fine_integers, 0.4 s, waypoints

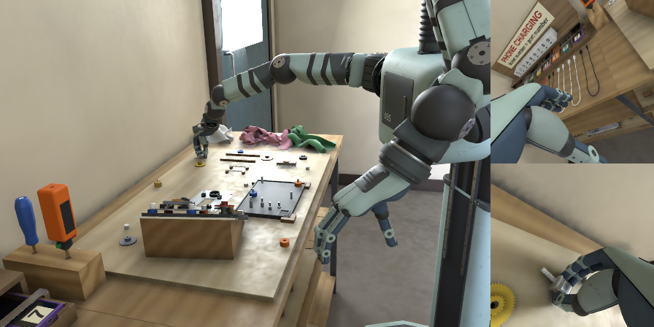R 578 -590 25, -1 4 -100, 51 -86 -4, 18, tips 13 22 105, 20 52 106, 5 53 106, -8 33 55. L 369 409 214, -1 -1 -100, -100 -1 1, 81, tips 13 10 103, 18 -89 104, 3 -89 105, -11 -90 102. Base. Camera 557 897 527, -8 -93 -35, -99 11 -6
57826,-59009,2539,-29891,-8279,69,1770,1252,2199,10509,2045,5189,10564,548,5267,10588,-825,3337,5550,36887,40949,21388,22188,-22022,64,8060,1262,1028,10332,1773,-8899,10427,337,-8948,10526,-1055,-9014,10209,0,0,0

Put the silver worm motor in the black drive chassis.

57772,-58986,2860,-29890,-8274,73,101,1352,3699,10109,1945,4589,10364,548,4867,10388,-825,3337,5250,36888,40956,21381,22187,-22020,63,8060,1263,1028,10332,1773,-8899,10427,337,-8948,10526,-1055,-9014,10208,4,-2,3
